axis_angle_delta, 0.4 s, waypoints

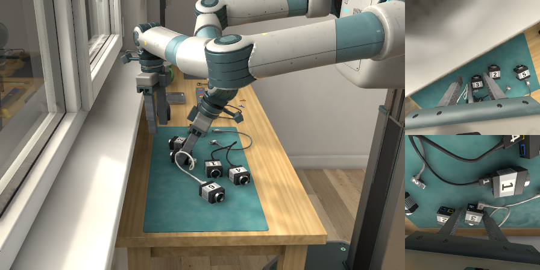R 591 22 16, 42 -11 -90, 24 97 -1, 62. L 664 11 113, -8 3 -100, -36 -93 0, 62. Base. Camera 606 1150 611, -6 -91 -42, -100 5 3

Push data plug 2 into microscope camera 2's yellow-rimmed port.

right position: -0.1 -0.1 2.4
left position: 0.1 0.0 0.0; rotation: 0.52 -0.45 -0.72 0.1
base: 0.0 0.0 0.0
